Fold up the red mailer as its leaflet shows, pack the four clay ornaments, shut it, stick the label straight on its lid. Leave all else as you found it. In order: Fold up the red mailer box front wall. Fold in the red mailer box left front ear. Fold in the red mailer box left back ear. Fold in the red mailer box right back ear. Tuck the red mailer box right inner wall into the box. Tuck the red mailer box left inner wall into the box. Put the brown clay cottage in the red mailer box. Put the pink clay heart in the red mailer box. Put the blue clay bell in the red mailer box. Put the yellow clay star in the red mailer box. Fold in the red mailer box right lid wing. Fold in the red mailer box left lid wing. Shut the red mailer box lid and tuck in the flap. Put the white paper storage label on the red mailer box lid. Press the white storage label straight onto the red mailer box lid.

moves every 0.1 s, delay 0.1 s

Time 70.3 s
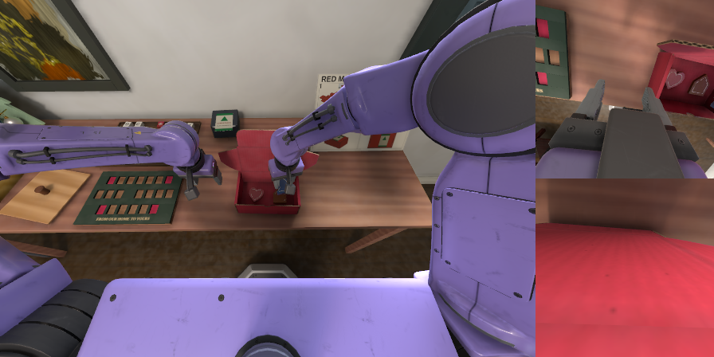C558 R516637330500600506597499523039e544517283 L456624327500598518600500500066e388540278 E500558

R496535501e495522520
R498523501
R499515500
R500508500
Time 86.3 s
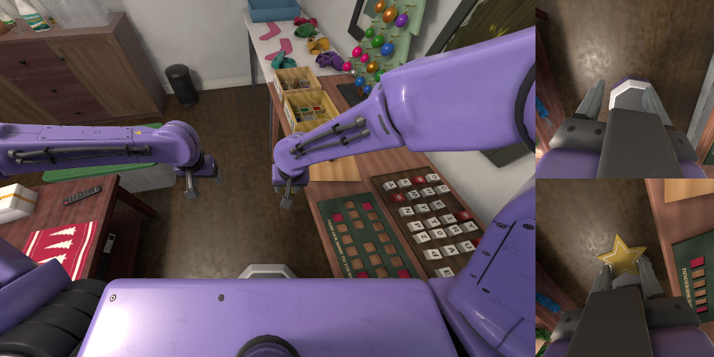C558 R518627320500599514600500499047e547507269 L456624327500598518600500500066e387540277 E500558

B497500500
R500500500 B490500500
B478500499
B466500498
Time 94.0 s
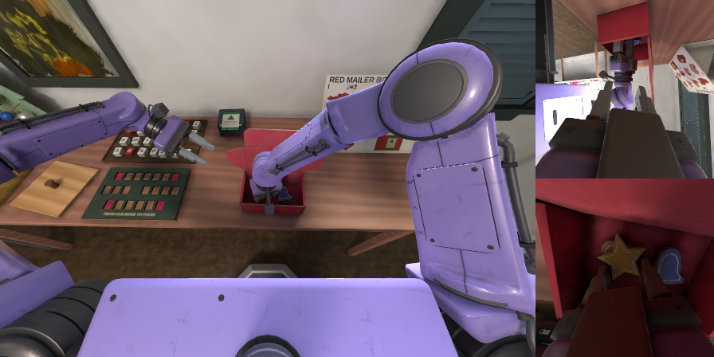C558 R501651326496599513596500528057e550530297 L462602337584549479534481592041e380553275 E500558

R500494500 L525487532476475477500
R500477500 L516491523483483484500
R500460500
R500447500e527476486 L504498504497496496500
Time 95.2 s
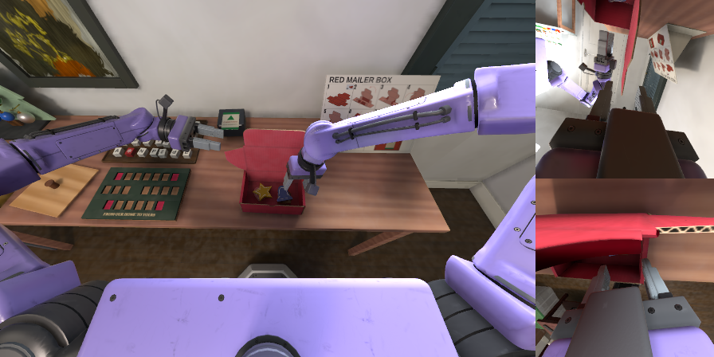C558 R529628324484599499598516509057e589523287 L469599347597522494506501600041e381558279 E500558

R560495493482520513500
R549497495479523516500
R539498497476525517500
R532498499474528519500
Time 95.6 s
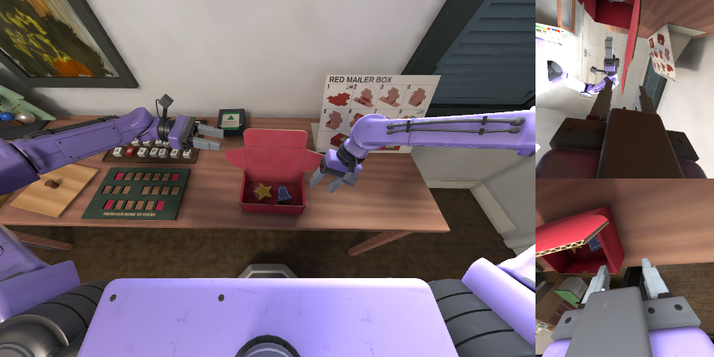C558 R548626322467593486594531482057e612531276 L469598347597522494506501600041e381558279 E500558

R528498501474529519495
R526497503474529520500e527534484
R523496507474529520500e522532488
R517494515474529520496e515529496
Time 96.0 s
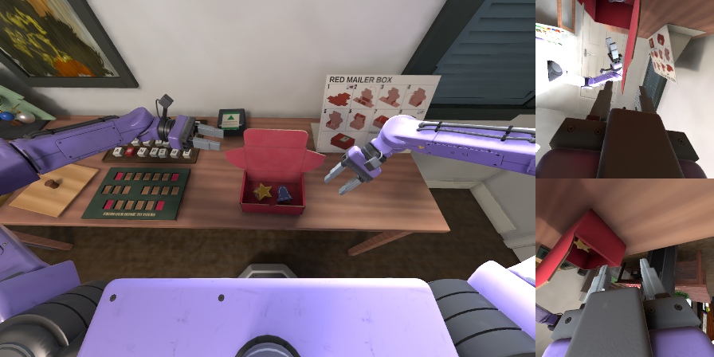C558 R557625322442577476574539445052e623542270 L469598347597522494506501600041e381558279 E500558

R510493525474530520500
R502491536474530520500
R497489544474530520500
R494488549474529521500
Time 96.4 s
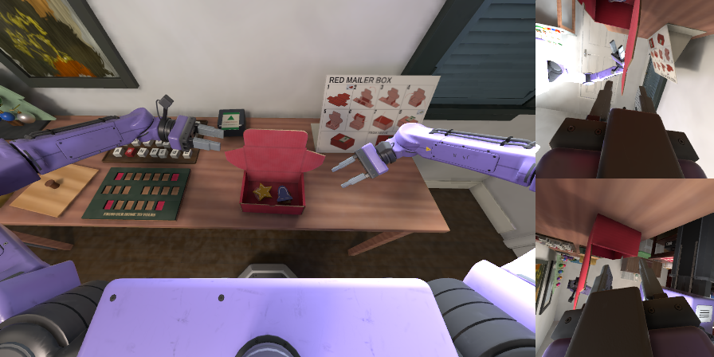C558 R560623330419555480542531415048e627551271 L469599347597522494506501600041e381558279 E500558

R493488552474530521500
R493488553474530521500
R495489549477527518500
R497493534484519513500
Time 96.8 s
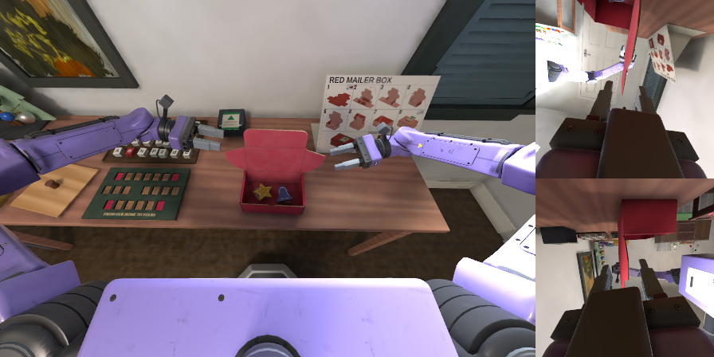C558 R558619346405531496507509401048e624556278 L469599347597522494506501600041e381558279 E500558

R498496519
hold
hold
hold
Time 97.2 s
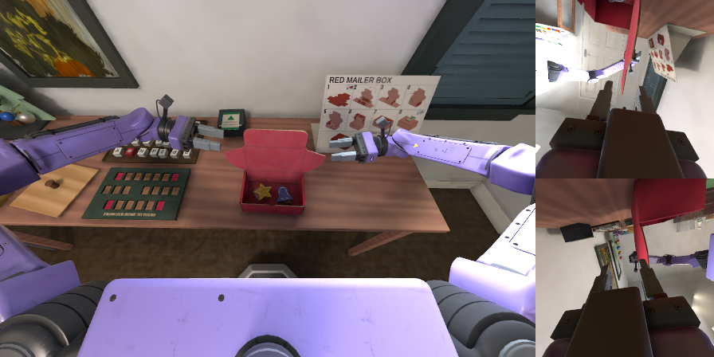C558 R558618353403522505494499400048e623559281 L469599347597522494506501600041e381558279 E500558

hold
hold
hold
L501500500
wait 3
R492500502 L514503499e503503505
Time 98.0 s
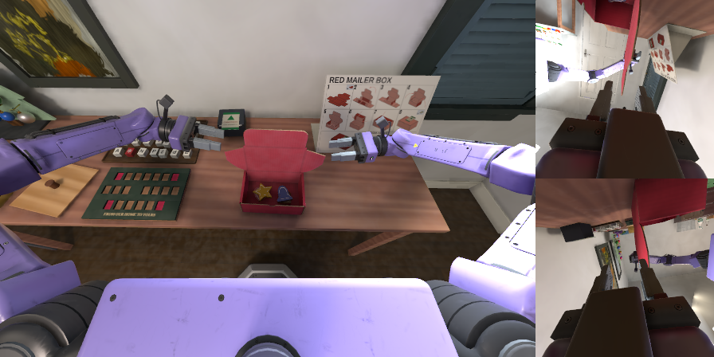C558 R558618353403522506494499400048e623559281 L470599347597522494506501600041e382558279 E500558

R485500504 L528506498
R478500504 L540509497
R476500503 L543509498
R476500501 L544510497
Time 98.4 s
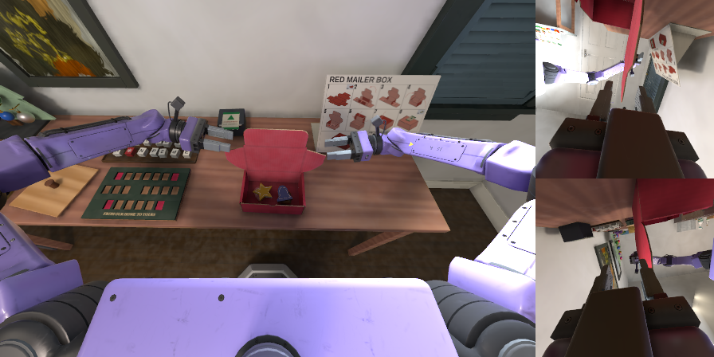C558 R553618354403522506494499400048e622559282 L478600347597522494506501600041e383558282 E500558

R476500499 L542509497
R483500499 L530507498
L517503499
hold
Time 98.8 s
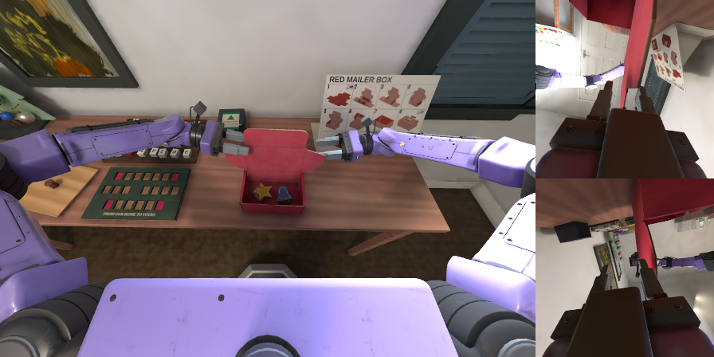C558 R546618354403522506494499400048e620558284 L490603346597522494506501600041e388558288 E500558

hold
R499499500
L500500500500500500460
hold
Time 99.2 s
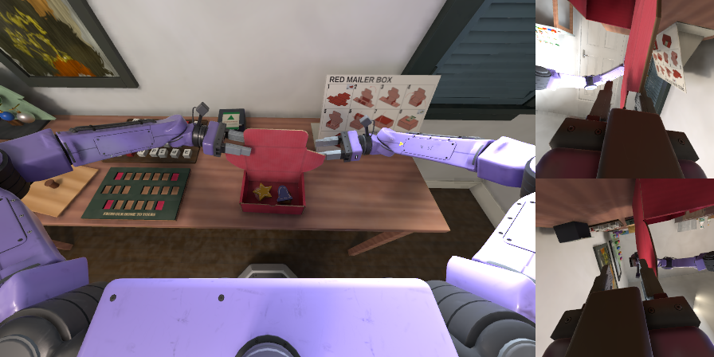C558 R546618354403522506494499400048e620558285 L491603346597522494506501600041e389558289 E500558

hold
hold
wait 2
R500500498
R500500488
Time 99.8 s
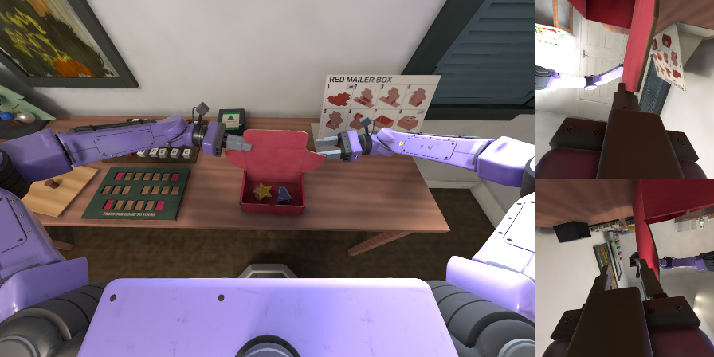C558 R546618354403522506494499400048e619558285 L491603346597522494506501600002e389558289 E500558

R498500477
R493500468
R485499465
R475497468
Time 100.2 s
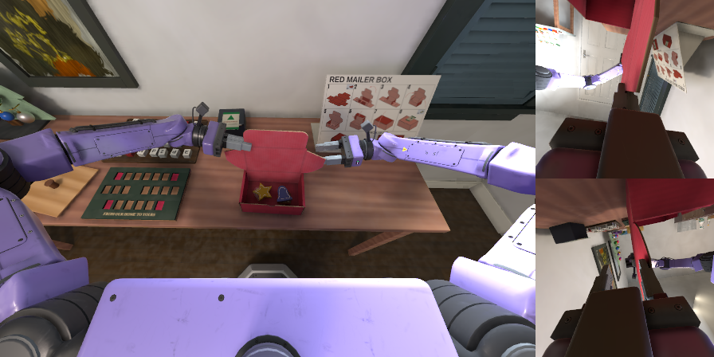C558 R545618347403522506494499400047e622557281 L491603345597522493507501600002e389558289 E500558

R466495475
R461493487500498500500
R461491498500496500500
R469492506500495500500
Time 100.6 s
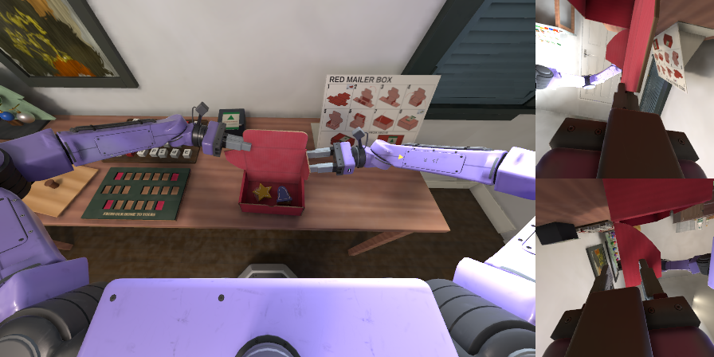C558 R534616340403523505495499400048e624556278 L491603346597522493507501600002e389559289 E500558

R479493510500495500500
R488496508
R494497505
R497499502
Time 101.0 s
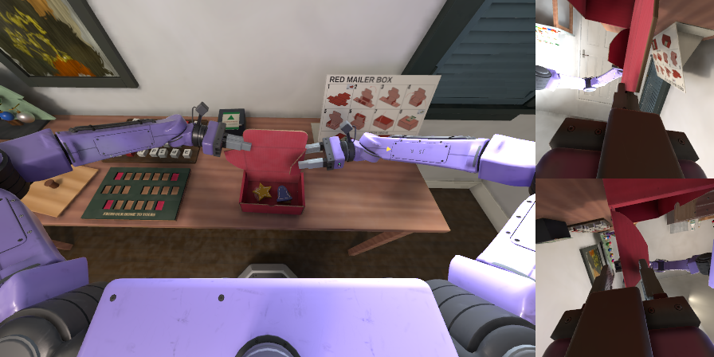C558 R528614343403523500500500400048e619554284 L491603346597522494506501600002e389558289 E500558

hold
hold
R499500500500500500460
R499500500500500500460
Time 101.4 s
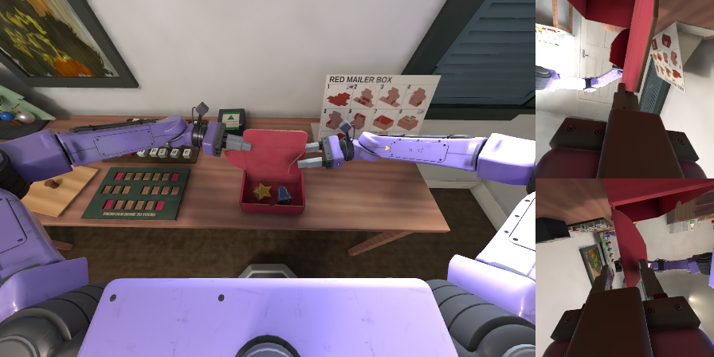C558 R527614343403523500500500400048e618554285 L491603346597522494506501600002e389558289 E500558

R499500500500500500460
R500500501500501500485
hold
hold
L500500499500500500528
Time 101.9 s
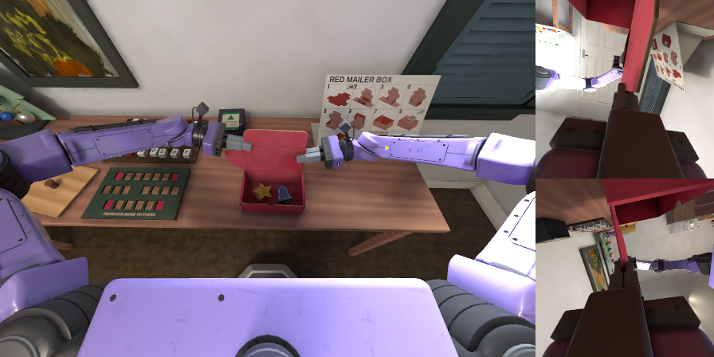C558 R527614343403523500500500400006e618554285 L491603346597522494506501600002e389559289 E500558

hold
R501500500 L500500500
hold
hold
hold
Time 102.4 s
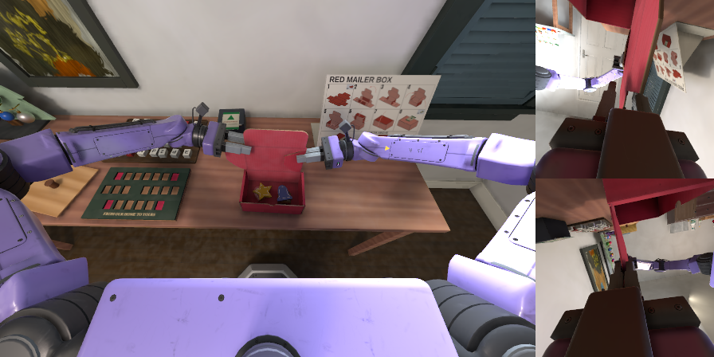C558 R527614343403523500500499400006e618554285 L491603346597522494506501600030e389559289 E500558

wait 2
L484492501
L468485504
L457485512
L457492519500502500500
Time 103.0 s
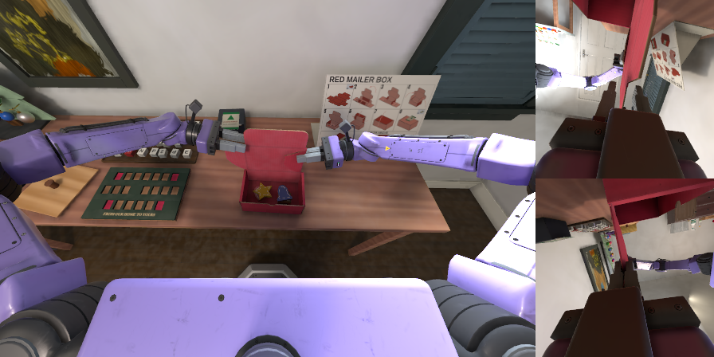C558 R527614343403523500500500400006e618554285 L485600346597522494506501600030e387558287 E500558

L469510519500508500500
L482529515500514500470
L493545509500519500500
L499550503500521500500
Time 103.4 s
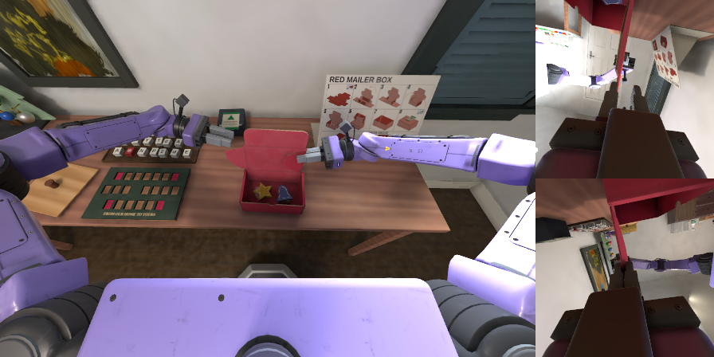C558 R527614343403523500500500400006e618554285 L476604352596522485515501599009e388559288 E500558

L500538492500516500500
L500522481500510500500e504512505
L500507471e487501489
L504500466
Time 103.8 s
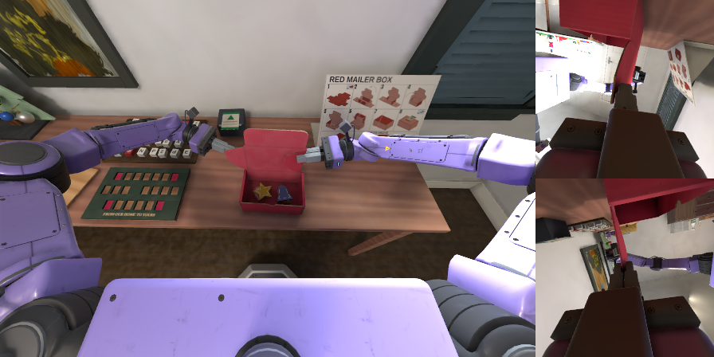C558 R527614343403523500500499400006e618554285 L475616349593522469531501595000e396566297 E500558

L512497466
L520496469
L525496476
R500500501501502499500 L524498483501500500500
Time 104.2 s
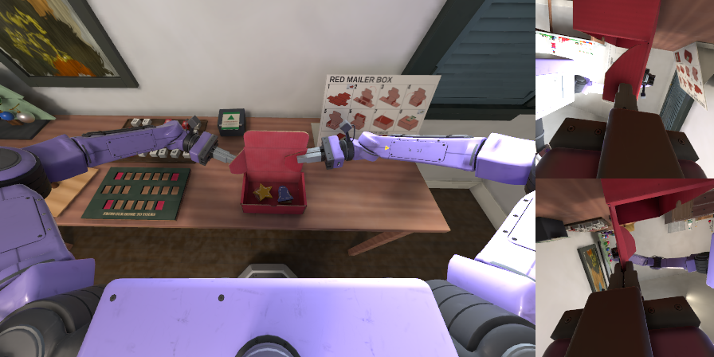C558 R527614343402522498502499400006e618554285 L479615339592522469532501595000e391564292 E500558

R499501495509502499500 L517502485509500499500
R498502488518502498500 L510507483518500499500
R498504483525503498500 L505510480525501498500
R498505480528503498500 L502513479529501498500
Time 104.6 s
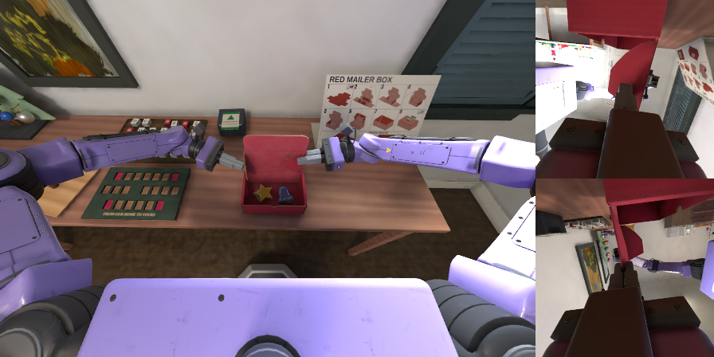C558 R527614340403523500502510401006e620555284 L484616334593525472531490594000e390563290 E500558

R498507480530502499500 L501516481530501498500
R498509480530502499500 L500518483530500499500
R498511481530501499500 L499519485530500499500
R498512481530501499500 L499520486530500499500e483515478
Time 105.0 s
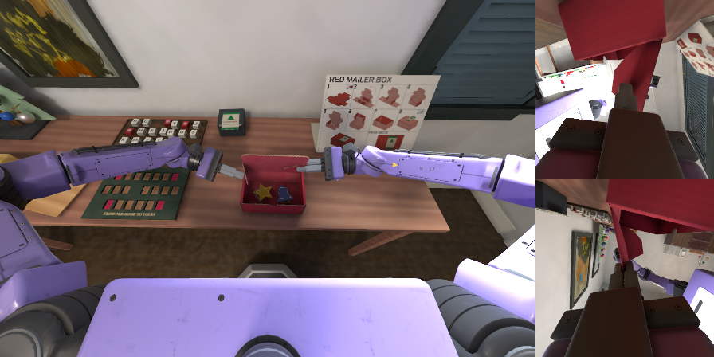C558 R527616334403524509501542409006e626558276 L484621328593531481531460586000e384565285 E500558

R498514482530500499500 L500521488530500498500e486517481
R498514484528500499500 L500521490528500498500
R499511488521501500500 L500516493520500499500
hold
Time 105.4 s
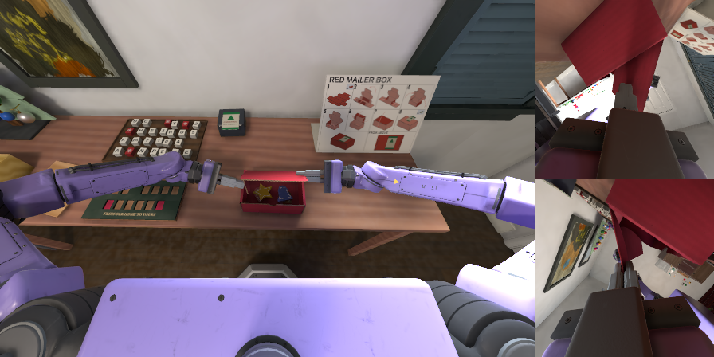C558 R526621328404521517502568427006e630564270 L484628324594533491530434569000e379569278 E500558

hold
hold
hold
hold
L492486502507506503500
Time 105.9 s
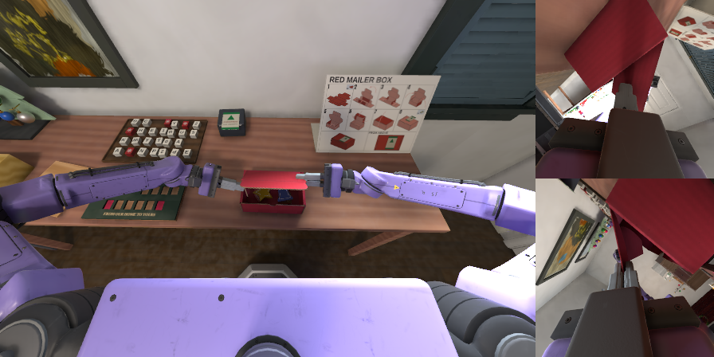C558 R526622327404520518502573432006e631567268 L484629324594534493530429564000e378571276 E500558

L485471504513511506500
R500500500500500500500 L485455503513511506500
L491447500
R500501500 L502447495
